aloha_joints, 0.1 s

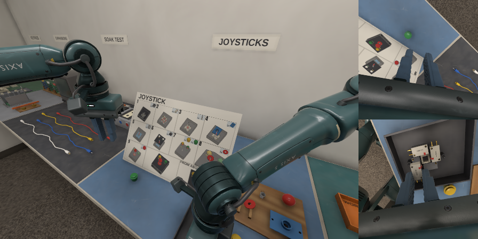R joints 108 22 -112 135 -88 68 50, 258 -58 57, -1 0 -100, 86 -51 0, 16. L joints 120 45 -105 102 -68 93 -131, 442 203 226, 0 1 -100, 9 100 1, 21. Torso joints 343. Base. Camera 119 0 473, 86 0 -51, 0 -100 0
[2.102, 0.784, -1.825, 1.773, -1.187, 1.632, -2.278, 0.19, 1.881, 0.377, -1.959, 2.349, -1.540, 1.179, 0.868, 0.14, 0.343, 0.000, 0.000, 0.000]

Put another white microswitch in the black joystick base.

[2.102, 0.784, -1.825, 1.773, -1.188, 1.632, -2.278, 0.19, 1.857, 0.370, -1.979, 2.337, -1.566, 1.168, 0.869, 0.11, 0.343, 0.000, 0.000, 0.000]
